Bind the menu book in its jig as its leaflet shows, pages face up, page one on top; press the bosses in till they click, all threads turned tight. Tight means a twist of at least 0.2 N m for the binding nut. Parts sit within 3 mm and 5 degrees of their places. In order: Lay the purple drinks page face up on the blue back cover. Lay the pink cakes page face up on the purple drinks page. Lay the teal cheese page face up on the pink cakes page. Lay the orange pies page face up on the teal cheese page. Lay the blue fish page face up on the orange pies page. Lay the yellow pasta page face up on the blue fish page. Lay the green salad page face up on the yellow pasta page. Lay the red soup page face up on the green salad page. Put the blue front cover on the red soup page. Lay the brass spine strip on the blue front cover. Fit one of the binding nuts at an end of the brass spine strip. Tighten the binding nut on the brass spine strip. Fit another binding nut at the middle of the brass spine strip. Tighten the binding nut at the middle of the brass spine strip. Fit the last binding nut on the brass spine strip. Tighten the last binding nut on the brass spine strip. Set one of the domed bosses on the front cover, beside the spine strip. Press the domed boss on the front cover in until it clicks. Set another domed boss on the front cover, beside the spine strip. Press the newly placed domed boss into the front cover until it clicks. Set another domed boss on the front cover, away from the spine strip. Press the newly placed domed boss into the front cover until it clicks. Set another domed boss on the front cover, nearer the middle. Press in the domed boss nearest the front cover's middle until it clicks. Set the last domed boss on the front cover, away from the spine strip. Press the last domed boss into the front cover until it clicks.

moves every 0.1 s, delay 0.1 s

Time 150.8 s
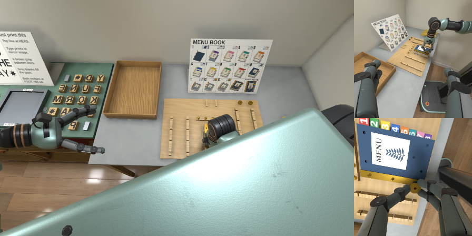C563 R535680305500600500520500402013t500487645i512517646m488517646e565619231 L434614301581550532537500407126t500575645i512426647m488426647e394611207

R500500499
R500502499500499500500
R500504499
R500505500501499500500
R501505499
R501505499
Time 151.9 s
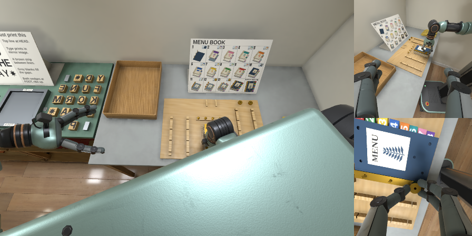C563 R535684305500600500521500402013t500487645i512517646m488517646e564619231 L434614301581550532537500407126t500575645i512426647m488426647e394611207

hold
hold
hold
hold
hold
R501500500500514500500
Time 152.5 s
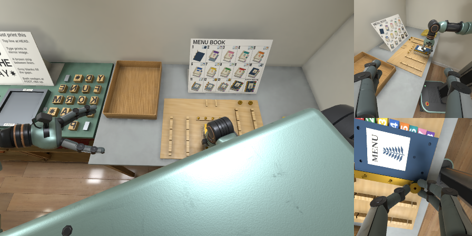C563 R535684305500600500521500402013t500487645i512517646m488516646e564619231 L434614301581550532537500407126t500575645i512426647m488426647e394611207

R502500500500530500500
R502500499500543501500
R502500499501552501500
R502500499500555500500
R502500498500557500500
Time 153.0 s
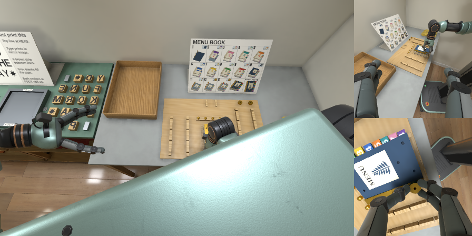C563 R536684304500600500446500416013t500487645i512517646m488516646e565619231 L434614301581550532537500407126t500575645i512426647m488426647e393611207

R502500498500557500500
R502500498500557500500
R501500497500557500500
R501500497501558500500t500516493i500486495m500486494
R500500497501559500500
